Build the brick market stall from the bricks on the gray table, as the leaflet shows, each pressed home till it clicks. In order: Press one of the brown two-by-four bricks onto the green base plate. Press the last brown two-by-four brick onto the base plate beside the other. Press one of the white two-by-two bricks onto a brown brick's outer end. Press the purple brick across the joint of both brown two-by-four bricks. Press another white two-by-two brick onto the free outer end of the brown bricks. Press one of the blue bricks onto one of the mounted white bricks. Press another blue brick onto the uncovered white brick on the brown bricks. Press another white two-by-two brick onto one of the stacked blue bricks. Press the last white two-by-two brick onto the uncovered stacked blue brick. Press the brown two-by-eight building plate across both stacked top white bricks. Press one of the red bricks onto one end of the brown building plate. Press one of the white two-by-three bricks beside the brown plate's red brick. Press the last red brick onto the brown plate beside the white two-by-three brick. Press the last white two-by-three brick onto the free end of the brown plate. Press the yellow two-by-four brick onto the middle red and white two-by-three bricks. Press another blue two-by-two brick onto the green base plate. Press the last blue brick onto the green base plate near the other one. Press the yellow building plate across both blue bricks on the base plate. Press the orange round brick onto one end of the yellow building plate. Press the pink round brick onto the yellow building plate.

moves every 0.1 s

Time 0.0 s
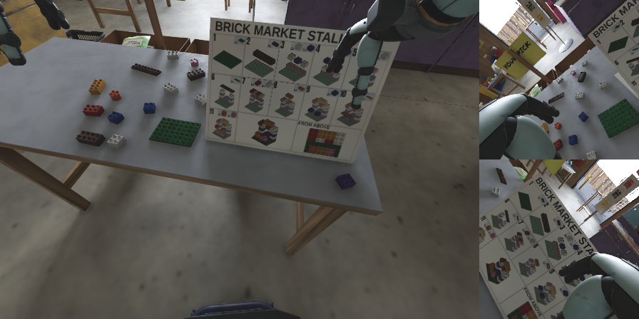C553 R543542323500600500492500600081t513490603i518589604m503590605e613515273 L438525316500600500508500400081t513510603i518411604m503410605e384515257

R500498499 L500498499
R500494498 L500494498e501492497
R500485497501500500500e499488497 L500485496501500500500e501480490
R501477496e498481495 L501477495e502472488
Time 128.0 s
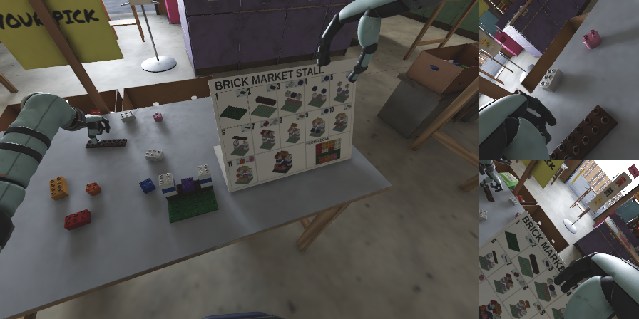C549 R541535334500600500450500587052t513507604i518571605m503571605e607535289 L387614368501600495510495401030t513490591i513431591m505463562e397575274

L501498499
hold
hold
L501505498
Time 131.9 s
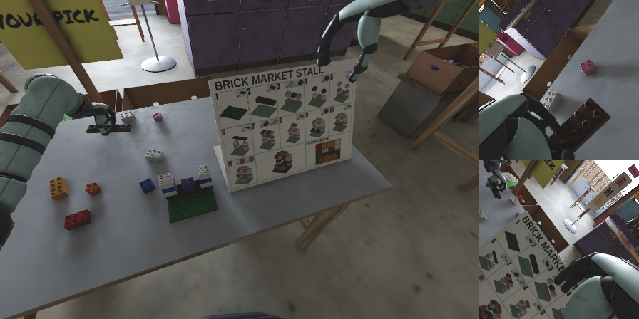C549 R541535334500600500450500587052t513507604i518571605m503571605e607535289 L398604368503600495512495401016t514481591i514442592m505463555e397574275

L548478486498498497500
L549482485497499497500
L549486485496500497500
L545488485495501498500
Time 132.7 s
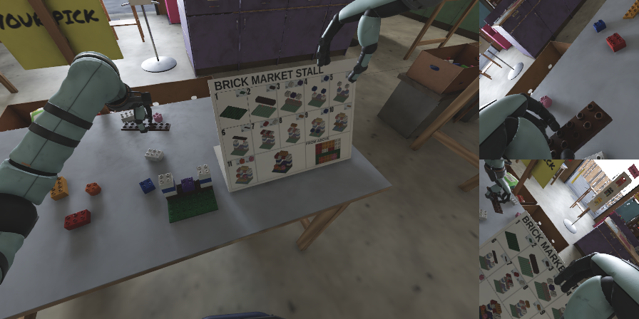C549 R541535334500600500450500587052t513507604i518571605m503571605e606535289 L435592358509599487513486402016t514481591i514442592m505463555e404574279

L500498498
hold
B500499501
B500494508
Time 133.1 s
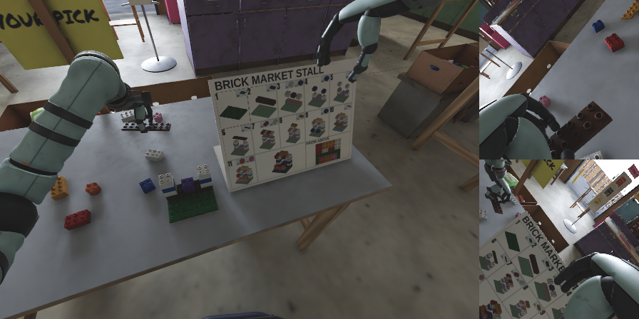C549 R541535334500600500450500587052t513507604i518571605m503571605e607535289 L436592358509599486513485402016t514481591i514442592m505463555e404574279

B500483520
B501470534
B502459547
B503450557
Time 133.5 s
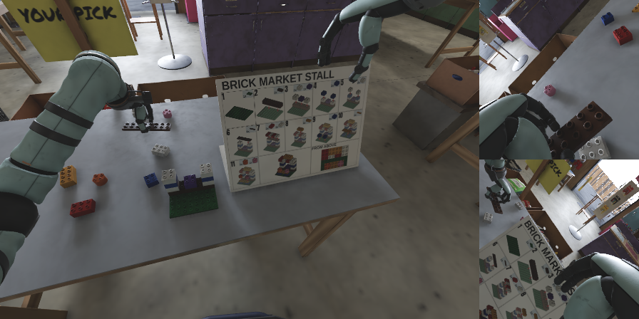C549 R542535334501600500450500587052t513507604i518571605m503571605e609536291 L436592358510599486513485402016t514481591i514442592m505463555e407574278

B504444565
B504441570
B504440571
B504441569
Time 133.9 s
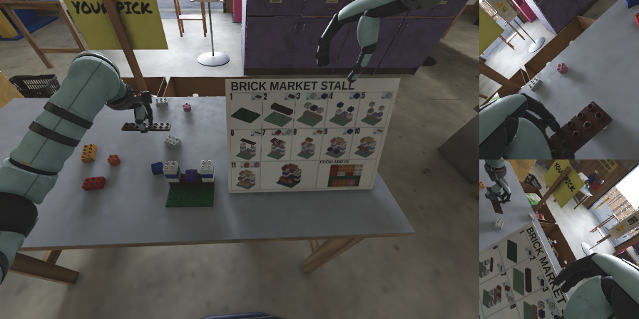C549 R541535334500600500450500587052t513507604i518571605m503571605e606536289 L435592358509599486513485402016t514481591i514442592m505463555e404574280

B504445564
B503452555
B502461544
B501472532
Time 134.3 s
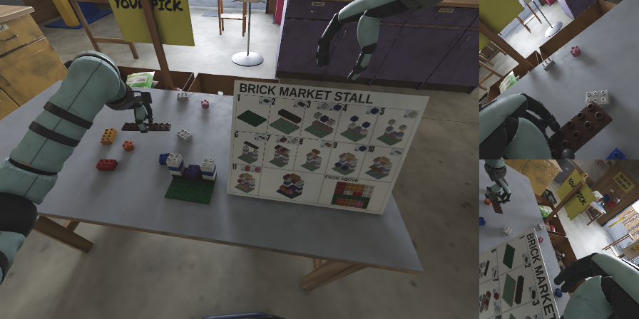C549 R541535334500600500450500587052t513507604i518571605m503571605e605535289 L435592358509599486513485402016t514481591i514442592m505463555e403574279

B500485518
hold
L497499498
hold
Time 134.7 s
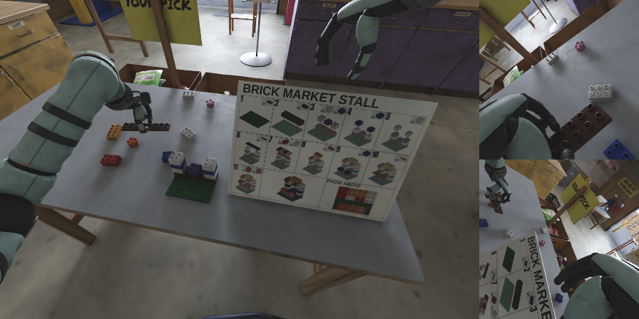C549 R541535334500600500450500587052t513507604i518571605m503571605e606535289 L435592357509599486513485402016t514481591i514442592m505463555e404574279

hold
hold
hold
hold
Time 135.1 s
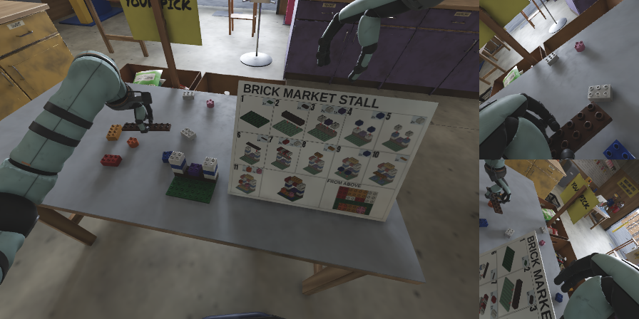C549 R541535334500600500450500587052t513507604i518571605m503571605e606535289 L435592358509599486513485402016t514481591i514442592m505463555e404574279

hold
L508497489499503499500
L518496479498507498500
L527494471498510498500
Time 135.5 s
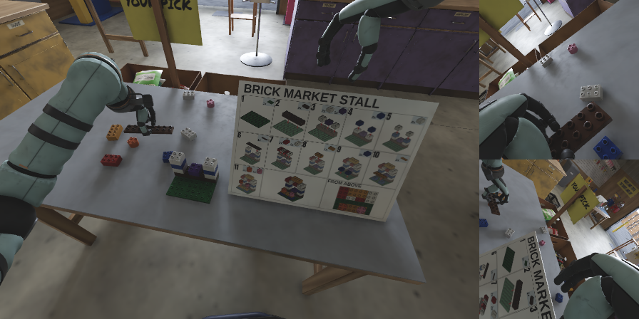C549 R541535334500600500450500587052t513507604i518571605m503571605e607535289 L440591353510598484507483402016t514481591i514442592m505463555e403575278

L535491467497512498500
L541491467495513497500
L544493470495512497500
L542499477495510498500
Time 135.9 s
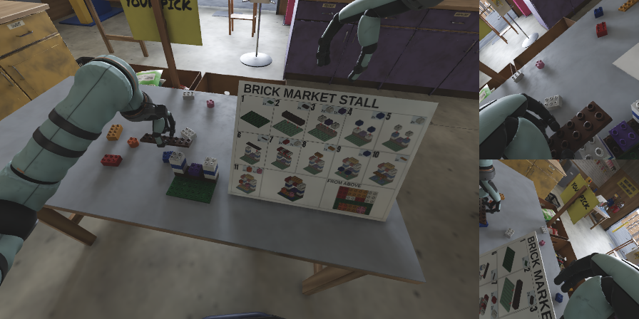C549 R541535334500600500450500587052t513507604i518571605m503571605e606535289 L457589340509597478489479403016t514481591i514442592m505463555e404575279

L537504484496508498500e519505509
L528508491e518510505
L518510496499502499500
L508507498
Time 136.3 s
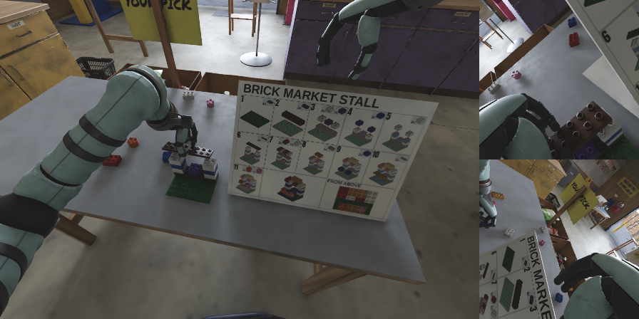C549 R541535334500600500450500587052t513507604i518571605m503571605e606535289 L470592336509596473481475405016t514481591i514442592m505463555e410578281

L502502498
hold
hold
hold
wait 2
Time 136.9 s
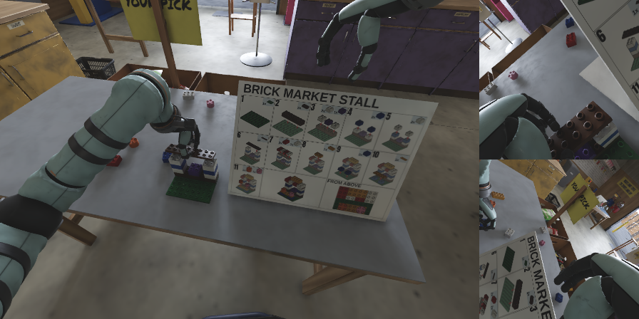C549 R541535334500600500450500587052t513507604i518571605m503571605e606535289 L470593335509596473481475405016t514481591i514442592m505463555e411578281

L498499499
hold
hold
L500498499
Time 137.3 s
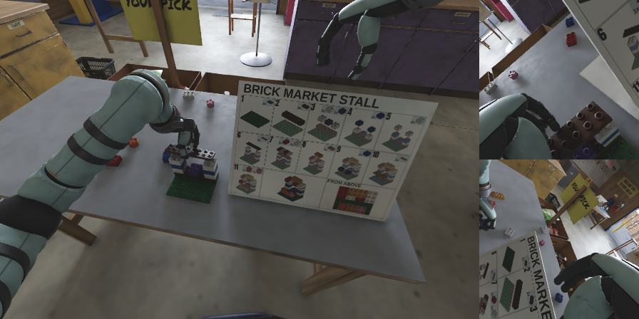C549 R541535334500600500450500587052t513507604i518571605m503571605e606535289 L470593336509596473481475405016t514481591i514442592m505463555e411578281

hold
L500501499501500499500
L500506500504499497500
L499508500504498496500
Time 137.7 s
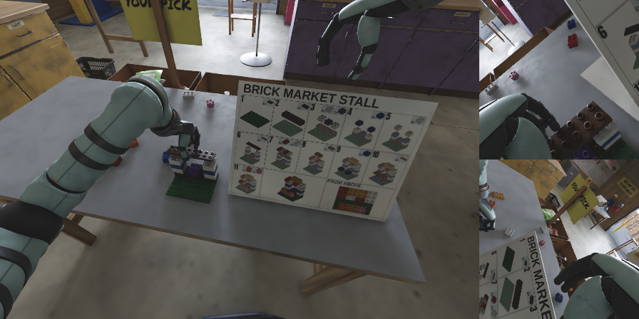C549 R541535334500600500450500587052t513507604i518571605m503571605e606535289 L470596336512596476481479404016t514481591i514442592m505463555e411581280

L499506499
L500504499
L500503499501500500500
L500502498
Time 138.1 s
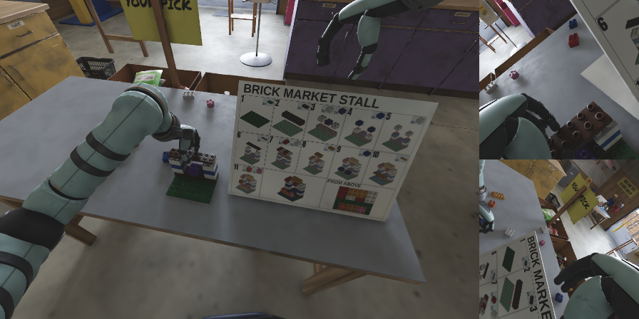C549 R541535334500600500450500587052t513507604i518571605m503571605e606535289 L470598336514596477482480404016t514481591i514442592m505463555e410584278

L500500497501500500500
L500500496502500500500
L500500496502500500500
L501500496502500500500
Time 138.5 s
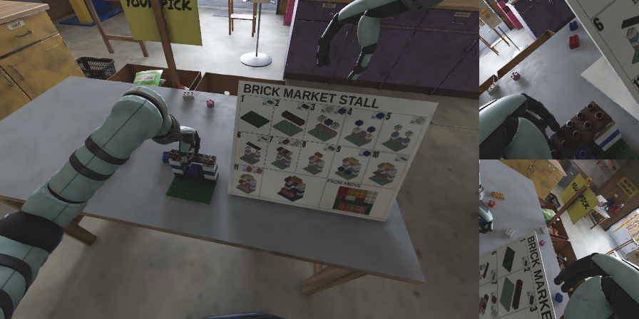C549 R541535334500600500450500587052t513507604i518571605m503571605e606535289 L470598335514597480482483403016t514481591i514442592m505463555e410585277

hold
L502500497502500500500
L502500497504500500500
L501500497506500499500
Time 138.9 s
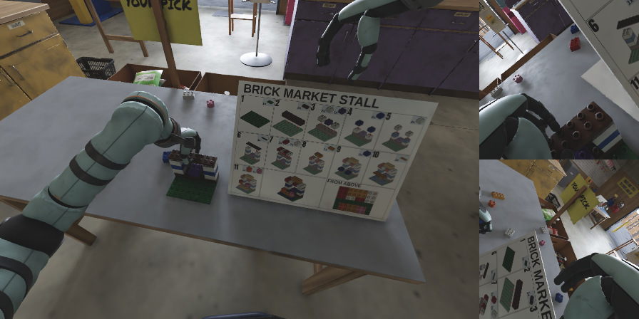C549 R541535334500600500450500587052t513507604i518571605m503571605e606535289 L471598335514598485482488402016t514481591i514442592m505463555e410586276

L501500497508500499500
L500500497507500499500e502511492
hold
hold
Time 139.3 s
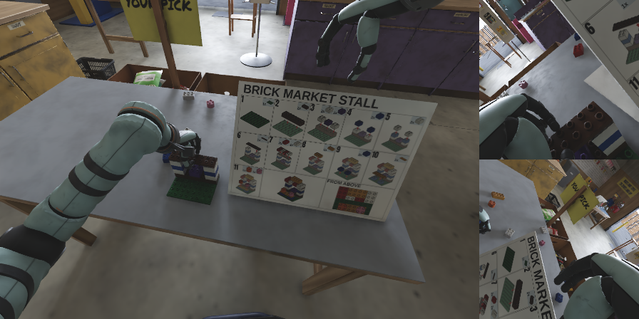C549 R541535334500600500450500587052t513507604i518571605m503571605e606536289 L471599335515599493482496402016t514481591i514442592m505463555e410590273

hold
Lt499498499i500502500
Lt500500501i500501500
Lt500501500i500499500
Lt500502500i500498500
Lt500503500i500497500
Lt500503500i500497500
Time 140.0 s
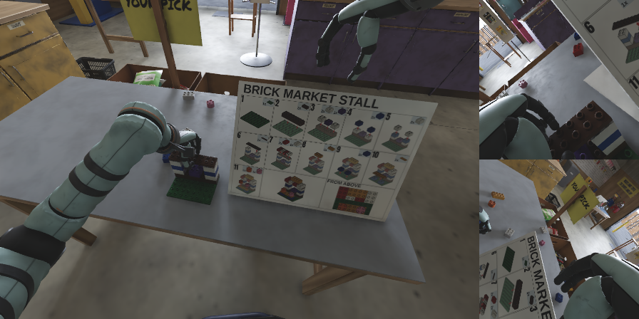C549 R541535334500600500450500587052t513507604i518571605m503571605e606536289 L471599335515599493482495402020t514484591i514439592m505463555e410590273

Li500497500m500500502
Lt500500499m500500504
L500497499503500500500i499499500m500500505
L499495499507500500500m500500505
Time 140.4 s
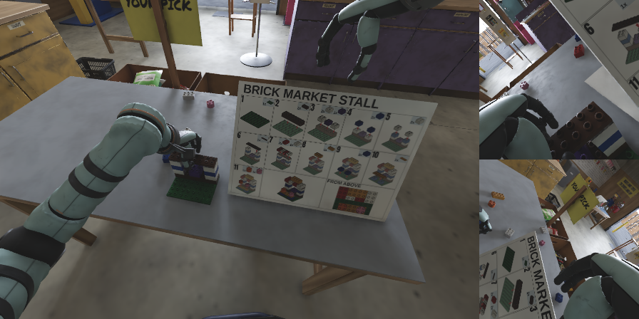C549 R541535334500600500450500587052t513507604i518571605m503571605e606536289 L471599335515599496482499402022t514484590i514437592m505463560e409590273

L498495499509500501500
L498494497510500502500
L497495493509500503500
L496497489508500504500
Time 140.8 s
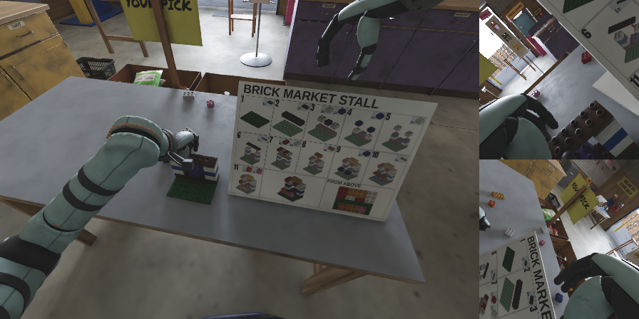C549 R541535334500600500450500587052t513507604i518571605m503571605e606536289 L470597333511599510481512402022t514484590i513437592m505463562e408593270

L496499488507499505500
L497502489505499506500
L498506492503499505500
L499510496
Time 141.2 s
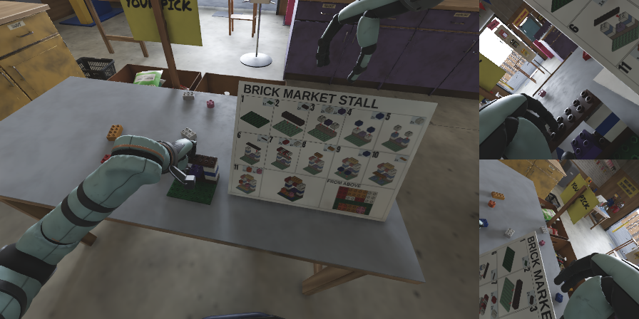C549 R541535334500600500450500587052t513507604i518571605m503571605e606536289 L469599330503598517482517403022t514484590i514437591m505463562e406595267

L500511499
L500514499
L500514499
L500512500i500501503
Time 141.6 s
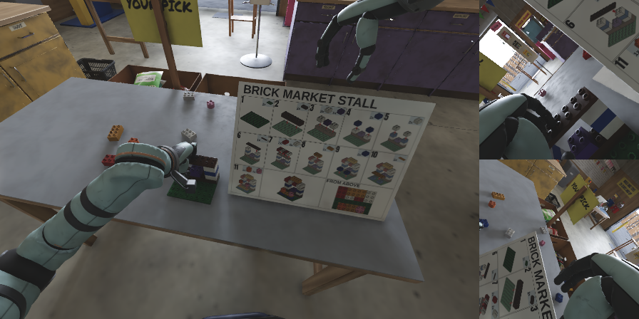C549 R541535335500600500450500587052t513507604i518571605m503571605e606536290 L468601331504598519482519403022t514484590i514435588m505463562e406597266

Li500502504
Li500502505
Li499502506
L500505500i499502507
L500496499
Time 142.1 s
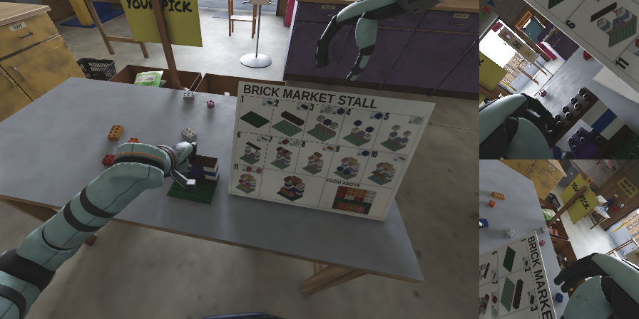C549 R541535335500600500450500587052t513507604i518571605m503571605e606536290 L468601331504598519482519404022t514484590i514437589m505463562e406597266

L500491499i499502506
L499489498
L499488496i500500501
L500489496i500499497
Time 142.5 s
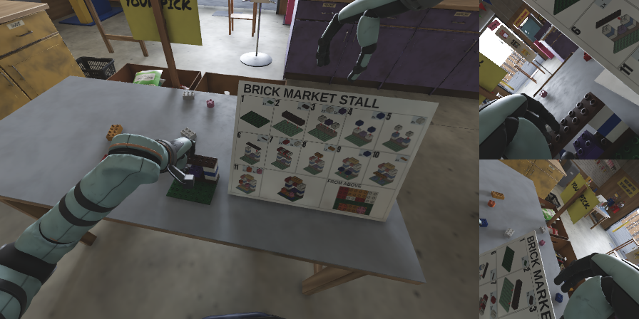C549 R541535334500600500450500587052t513507604i518571605m503571605e606535289 L468597329503599517482517403021t514484590i513438595m505463562e406594267

L500491498
L500491499i500499497
L500493500
hold
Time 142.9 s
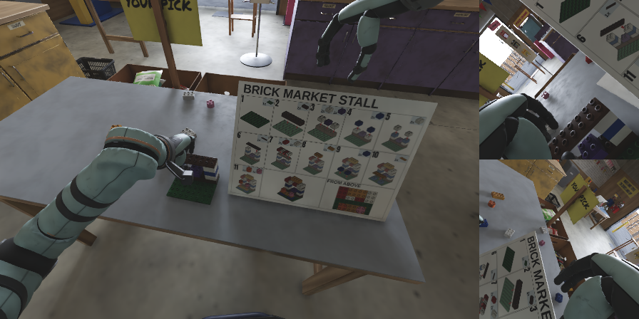C549 R541535334500600500450500587052t513507604i518571605m503571605e606536289 L469594329503599517482517403021t514484590i514438592m505463562e407593269

hold
hold
Lt500500501i500499502m500500501
Lt500504507i500493508m500499510
Lt500513513i501484513m499491527
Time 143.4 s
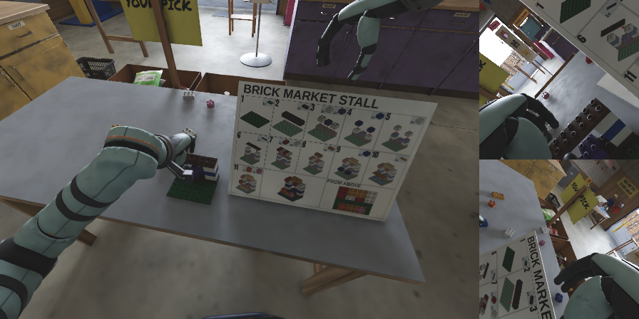C549 R541535334500600500450500587052t513507604i518571605m503571605e606536289 L469594329503599517482517403026t514487595i513432598m505464569e407593269

Lt502522512i502480510m498467539
Lt499521506i504485505m499450531
Lm500463514
Li502496499m500478501
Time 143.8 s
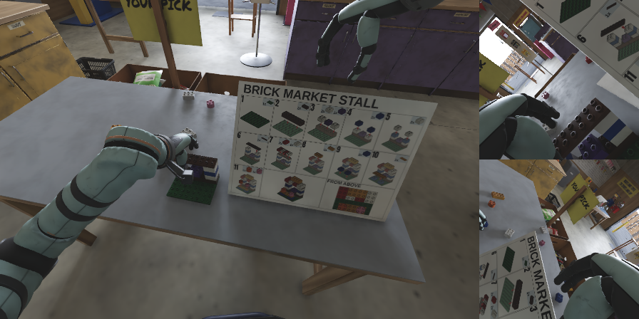C549 R541535334500600500450500587052t513507604i518571605m503571605e606536289 L469594329503599517482517403081t513509604i517413605m504418605e407593269

Lt499502499m500490499
Lm500494500
L499494502t500492501i501508501m500506500
L497486510500501500500t500491501m500506500
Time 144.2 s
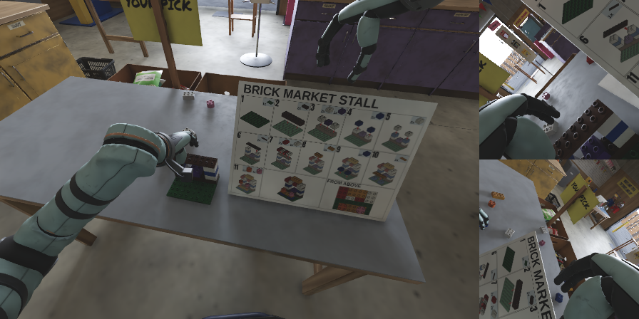C549 R541535334500600500450500587052t513507604i518571605m503571605e606536289 L468592331503599516482517403078t513506604i518416605m504415605e407592270

L495480520500502500500i500507501m500505500
L492475530499502500500t500496501
L489471536499503500500t500488501i500508501m500505500
L489469539499504500500t500499500i500501500m500503500
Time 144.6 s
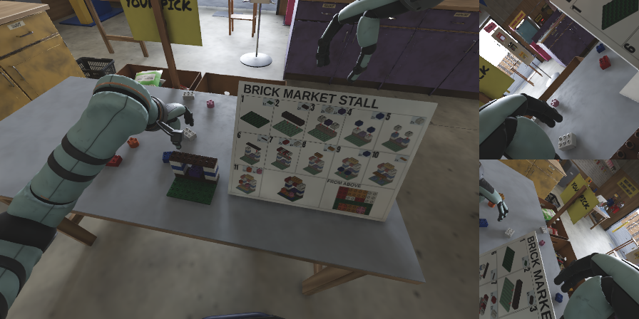C549 R541535334500600500450500587052t513507604i518571605m503571605e606536289 L464581345504599514477515404062t513496605i518424606m504420605e408583277

L493466537499504501500
L501460531498503501500e520469525
L512461516498502501500i500498500
L523469494498501501500
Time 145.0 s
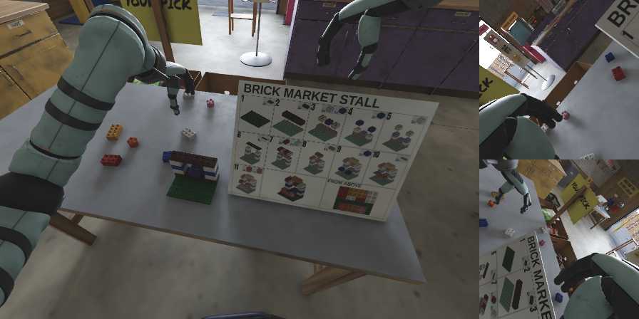C549 R541535334500600500450500587052t513507604i518571605m503571605e606535289 L467566355503599510473510404067t513500605i518421606m504421605e415569287

L528478479t500501500
L525486475499499500500
L516492480
L507496490
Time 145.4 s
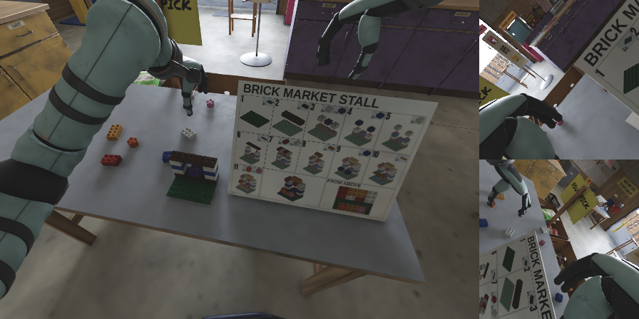C549 R541535334500600500450500587052t513507604i518571605m503571605e606535289 L476561347502600509474509404068t513501605i518421606m504421605e418564290

hold
hold
hold
B502501499
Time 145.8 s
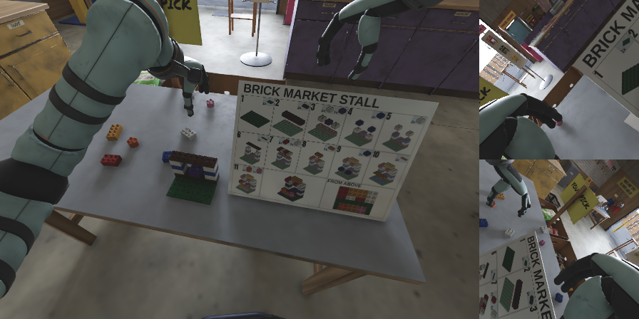C549 R541535334500600500450500587052t513507604i518571605m503571605e606535289 L476561347503600508474509404068t513501605i518421606m504421605e418563290

B510503493
B521506486
B531510479
B541513473
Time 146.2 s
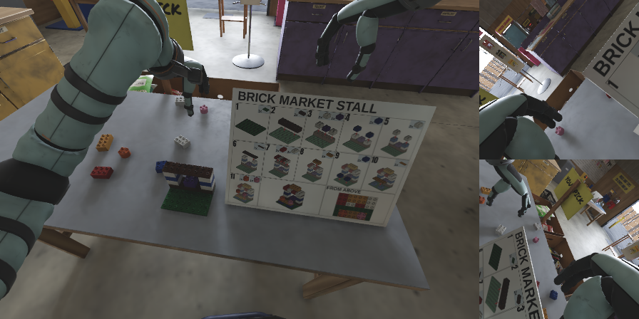C549 R541535335500600500450500587052t513507604i518571605m503571605e605536290 L476561348503600508474509404068t513501605i518421606m504421605e418564288

B548514468
B552515464
B555516463
B554516464
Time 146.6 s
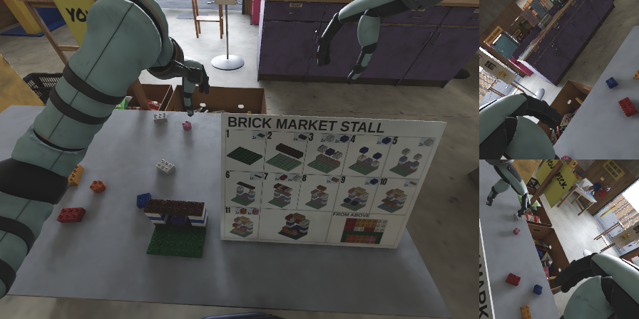C549 R541535334500600500450500587052t513507604i518571605m503571605e606535288 L476561347503600508474509404068t513501605i518421606m504421605e418564286

B550515466
B545514470
B537512475
B526508482
